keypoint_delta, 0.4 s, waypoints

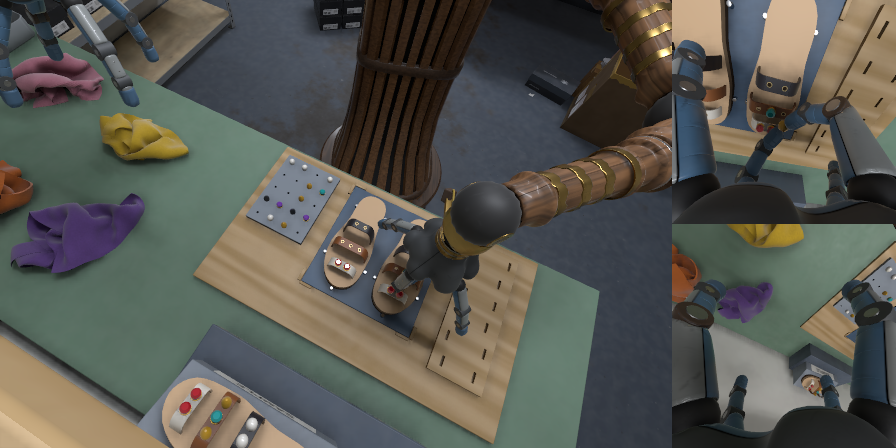R -380 392 442, -3 96 -28, 80 -14 -58, 195, tips 0 -110 179, 109 0 179, 0 109 179, -109 0 179. L 209 635 182, 0 100 0, 84 0 54, 10, tips 0 15 162, 130 0 170, 0 -15 162, -130 0 170. Camera 743, 5 91 42, 100 -6 0

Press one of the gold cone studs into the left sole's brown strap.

R500500500t500500500m500500500 L500503500497500497504500502t500499499i500500500m500501499
